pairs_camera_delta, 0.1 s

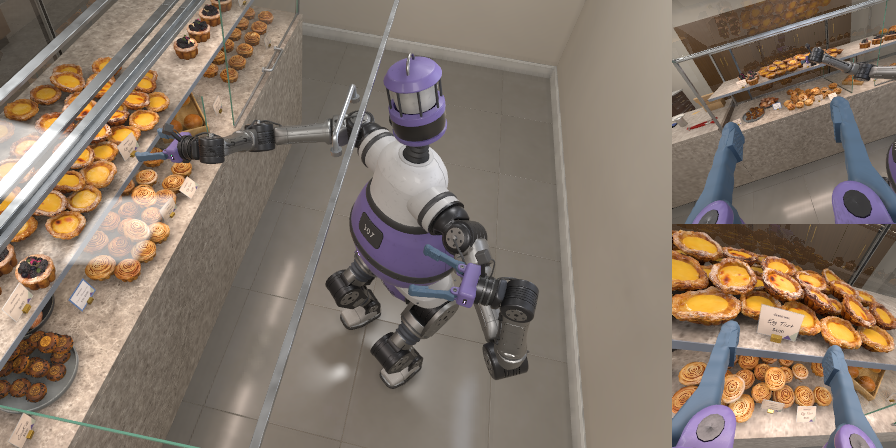R -531 -228 1504, -92 -12 38, 35 -71 61, 96. L 186 100 1133, -92 -28 26, 38 -70 60, 100. Camera 1426, 6 -64 -77

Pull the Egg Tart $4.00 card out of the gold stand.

R: position x=-28 y=-6 z=+6 rotation rx=-0.1 ry=-0.1 rz=-0.1 | L: position x=+0 y=+0 z=+0
